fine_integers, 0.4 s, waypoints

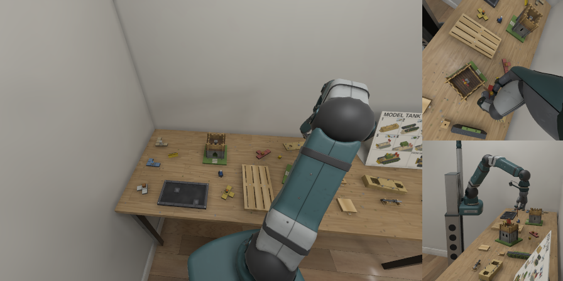R 412 -427 1028, -33 -51 -80, 45 66 -60, 0, tips 33 35 107, 19 34 105, 6 43 74. Base. Camera 19 153 1552, 68 -17 -71, -24 -97 0
41188,-42746,102817,-8274,-26973,9102,0,3337,3547,10671,1949,3406,10488,626,4332,7401,0,0,0

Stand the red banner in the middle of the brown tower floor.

46139,-34187,101897,-8540,-26862,9083,13,3110,3640,10652,1946,3334,10415,620,4334,7387,-1,-1,-1
